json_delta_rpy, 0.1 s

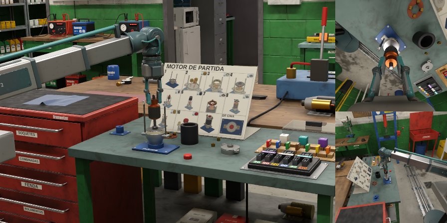R 404 669 1068, 0 0 -100, 64 77 0, 27. Base. Camera 1421 -1046 1480, -48 85 -22, 88 48 -3

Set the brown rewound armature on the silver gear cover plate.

{"arm": {"position": {"x": -0.2, "y": -0.1, "z": -6.8}, "grip": 0.00}}
